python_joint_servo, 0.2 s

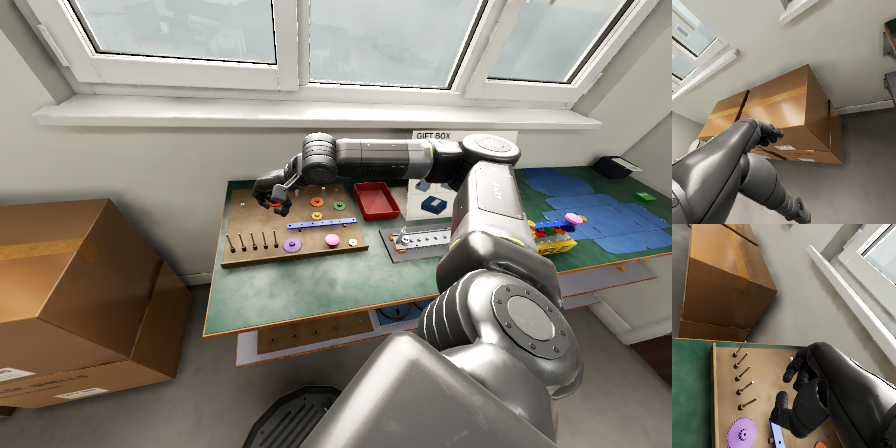R joints 102 72 -97 119 65 -50 38, 501 -273 144, 7 3 -100, 95 31 8, 5, tips 18 32 106, 18 61 108, 6 43 74, -10 40 66, -21 39 59. L joints 110 66 -84 128 72 -83 63, 452 242 247, 0 0 -100, -100 0 0, 96, tips 15 12 123, 21 -106 124, 4 -106 125, -13 -107 122, -28 -104 102. Torso joints 196. Base. Head -46 41. Camera 122 -60 559, 42 -54 -73, -71 -70 10
right.servo_j([1.774, 1.263, -1.697, 2.075, 1.134, -0.881, 0.659])
right.gripper.move(0.005)
right.move_thumb(0.018, 0.032, 0.106)
right.move_index(0.018, 0.061, 0.108)
right.move_middle(0.006, 0.043, 0.074)
right.move_ring(-0.010, 0.040, 0.066)
right.move_little(-0.021, 0.039, 0.059)
left.servo_j([1.928, 1.153, -1.459, 2.238, 1.258, -1.456, 1.093])
left.gripper.move(0.096)
left.move_thumb(0.015, 0.012, 0.123)
left.move_index(0.021, -0.106, 0.124)
left.move_middle(0.004, -0.106, 0.125)
left.move_ring(-0.013, -0.107, 0.122)
left.move_little(-0.028, -0.104, 0.102)
torso.move(0.196)
base.move(0.000, 0.000, 0.000)
head.move(-0.798, 0.721)

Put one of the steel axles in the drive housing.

right.servo_j([1.698, 1.248, -1.763, 2.062, 0.980, -0.786, 0.755])
right.gripper.move(0.002)
right.move_thumb(0.018, 0.035, 0.104)
right.move_index(0.018, 0.056, 0.105)
right.move_middle(0.006, 0.043, 0.072)
right.move_ring(-0.010, 0.040, 0.064)
right.move_little(-0.021, 0.039, 0.058)
left.servo_j([1.923, 1.153, -1.463, 2.238, 1.253, -1.452, 1.094])
torso.move(0.198)
